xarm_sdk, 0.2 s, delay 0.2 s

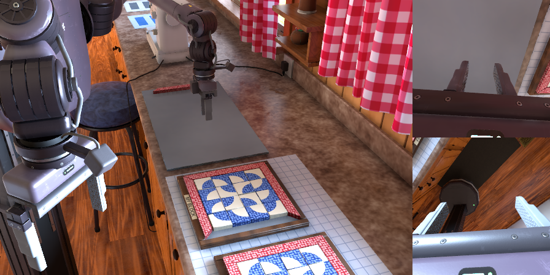R 468 -335 361, 0 0 -100, 0 -100 0, 110. L 284 443 107, 8 -9 -99, 66 -74 13, 40. Base. Camera 826 -625 762, -39 76 -53, 90 44 -2
right.set_servo_cartesian([468.3, -335.1, 360.6, -180.0, 0.1, 0.0])
right.set_gripper_position(850)
left.set_servo_cartesian([284.2, 442.6, 107.3, 172.7, 0.0, 41.6])
left.set_gripper_position(312)
base.move(0.0, 0.0, 0.0)

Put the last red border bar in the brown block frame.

right.set_servo_cartesian([468.0, -335.0, 360.9, -180.0, 0.1, 0.0])
left.set_servo_cartesian([217.4, 520.4, 120.7, 174.6, -0.1, 41.6])
base.move(-0.1, 0.1, 0.0)
